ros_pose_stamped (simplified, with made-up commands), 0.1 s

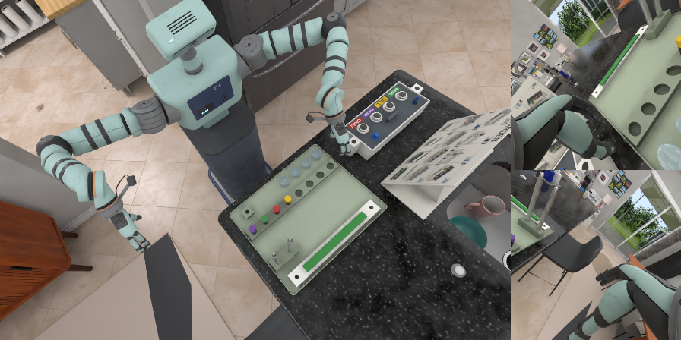R 416 -439 1189, 0 0 -100, 98 -18 0, 81, tips 13 -10 103, 18 89 104, 3 90 105. L 528 260 1044, 1 2 -100, -99 12 -1, 42, tips 12 -12 105, 20 -67 105, 5 -67 105. Base. Camera 795 -179 1904, -41 15 -90, 59 80 -13
right_pose: {position: {x: 0.4156, y: -0.4391, z: 1.1894}, orientation: {x: 0.768, y: 0.641, z: 0.001, w: 0.002}}
right_gripper: {position: 0.0806}
right_thumb: {thumb_x: 0.0126, thumb_y: -0.0103, thumb_z: 0.1033}
right_index: {index_x: 0.0178, index_y: 0.0890, index_z: 0.1043}
right_middle: {middle_x: 0.0034, middle_y: 0.0896, middle_z: 0.1053}
left_pose: {position: {x: 0.5283, y: 0.2599, z: 1.0444}, orientation: {x: -0.665, y: 0.747, z: 0.004, w: 0.011}}
left_gripper: {position: 0.0422}
left_thumb: {thumb_x: 0.0124, thumb_y: -0.0118, thumb_z: 0.1047}
left_index: {index_x: 0.0197, index_y: -0.0666, index_z: 0.1050}
left_middle: {middle_x: 0.0055, middle_y: -0.0665, middle_z: 0.1054}
base: {forward: 0.0000, left: 0.0000, turn_left: 0.000}

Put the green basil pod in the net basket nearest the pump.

right_pose: {position: {x: 0.4152, y: -0.4392, z: 1.1895}, orientation: {x: 0.768, y: 0.641, z: 0.001, w: 0.002}}
left_pose: {position: {x: 0.5311, y: 0.2055, z: 1.0419}, orientation: {x: -0.647, y: 0.762, z: 0.002, w: 0.009}}
left_gripper: {position: 0.0425}
left_thumb: {thumb_x: 0.0126, thumb_y: -0.0119, thumb_z: 0.1047}
left_index: {index_x: 0.0199, index_y: -0.0670, index_z: 0.1050}
left_middle: {middle_x: 0.0054, middle_y: -0.0661, middle_z: 0.1054}
base: {forward: -0.0001, left: -0.0001, turn_left: 0.000}
